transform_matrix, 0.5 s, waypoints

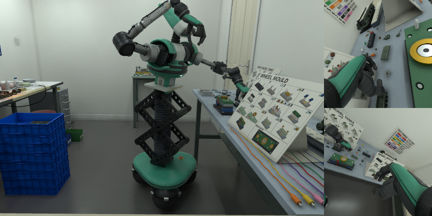R 334 -344 1202, 1 0 -100, 97 26 1, 24, tips 15 27 125, 23 66 126, 6 67 125, -10 40 66, -21 39 59. L 544 6 838, 1 1 -100, -87 50 0, 19, tips 17 -23 106, 17 -70 107, 6 -43 74, -10 -40 66, -21 -39 59. Base. Camera 743 -1418 1164, -47 84 -26, 87 49 2
right matrix: -0.259 0.966 0.011 0.334 0.966 0.259 0.003 -0.344 0.000 0.011 -1.000 1.202; gripper: 0.024; thumb: 0.015 0.027 0.125; index: 0.023 0.066 0.126; middle: 0.006 0.067 0.125; ring: -0.010 0.040 0.066; little: -0.021 0.039 0.059
left matrix: -0.498 -0.867 0.007 0.544 -0.867 0.498 0.010 0.006 -0.012 -0.001 -1.000 0.838; gripper: 0.019; thumb: 0.017 -0.023 0.106; index: 0.017 -0.070 0.107; middle: 0.006 -0.043 0.074; ring: -0.010 -0.040 0.066; little: -0.021 -0.039 0.059
base: 0.000 0.000 0.000

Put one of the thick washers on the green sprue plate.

right matrix: -0.251 0.968 0.007 0.334 0.968 0.251 0.006 -0.344 0.004 0.009 -1.000 1.202; middle: 0.006 0.066 0.125
left matrix: -0.504 -0.864 0.003 0.542 -0.864 0.504 0.004 -0.004 -0.005 0.000 -1.000 0.822; gripper: 0.021; thumb: 0.017 -0.022 0.107; index: 0.016 -0.072 0.108; middle: 0.006 -0.043 0.073; ring: -0.010 -0.040 0.065; little: -0.021 -0.039 0.060
